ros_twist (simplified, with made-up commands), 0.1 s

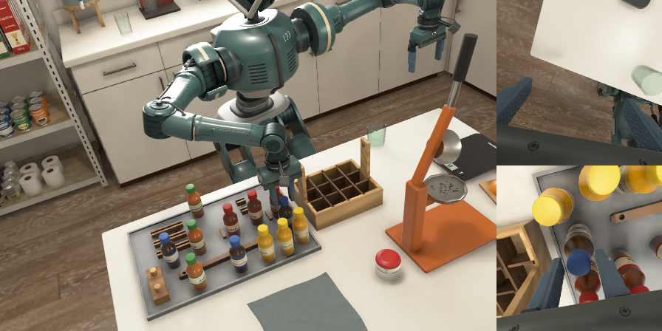R 473 -224 872, 0 0 -100, -16 -99 0, 39. L 345 443 999, 0 0 -100, 0 -100 0, 110. Base. Camera 1293 -668 1720, -73 32 -61, 50 85 -15

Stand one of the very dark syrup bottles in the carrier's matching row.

right_twist: {linear: {x: 0.000, y: 0.000, z: 0.000}, angular: {x: 0.00, y: 0.00, z: 0.00}}
right_gripper: {position: 0.000}
left_twist: {linear: {x: 0.000, y: 0.000, z: 0.000}, angular: {x: 0.00, y: 0.00, z: 0.00}}
left_gripper: {position: 0.110}
cmd_vel: {linear: {x: 0.000, y: 0.000}, angular: {z: 0.00}}
